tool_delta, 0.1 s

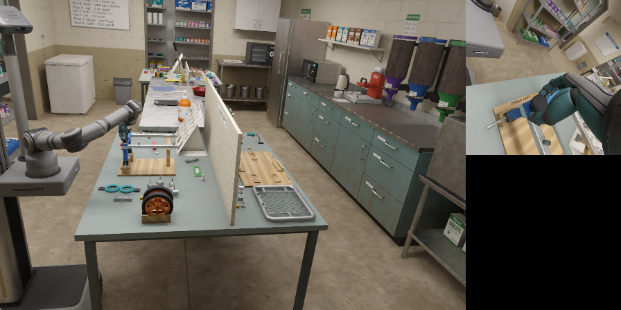R -510 623 1615, 1 100 0, -63 0 78, 39, tips 13 13 104, 18 65 105, 4 65 105. Base. Camera 831, 3 38 92, 100 -8 0

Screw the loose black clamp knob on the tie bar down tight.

R500499500500501433499t499500500i500500500m500500500 B500500500
